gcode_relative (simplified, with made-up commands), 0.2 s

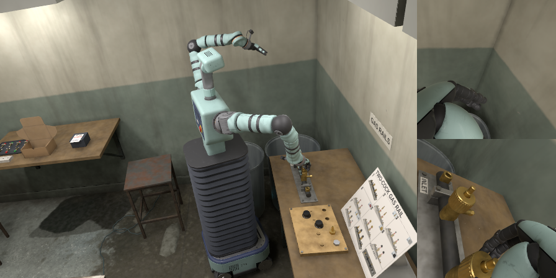R 393 -327 78, 0 1 -100, 90 44 1, 30, tips 13 16 104, 18 59 105, 4 59 105. L 427 238 598, 65 -54 -53, -41 -84 36, 81, tips 13 10 103, 18 -89 104, 3 -89 105. Base. Camera -292 -1665 1287, 12 84 -53, 96 -24 -16

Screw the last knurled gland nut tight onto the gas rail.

T1 G91 G1 X0.3 Y0.4 Z0.5 A0.2 B0.1 C-7.6 S15.3
